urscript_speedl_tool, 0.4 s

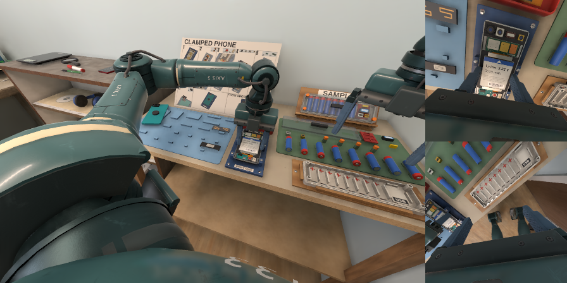R 309 204 244, 0 100 0, 67 0 -74, 110. L 121 338 396, 1 100 1, 94 0 -35, 63. Base. Head 48 40. Camera 380, 0 64 77, 100 0 0

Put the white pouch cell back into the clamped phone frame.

speedl(in_tool([0.000, 0.000, 0.000, 0.00, 0.00, 0.00]), a=5) # right
rq_move(0) # right
speedl(in_tool([0.000, 0.000, -0.021, 0.00, 0.00, 0.00]), a=5) # left
rq_move(109) # left
set_base([0.000, 0.000, 0.000])
set_head([0.00, 0.00])
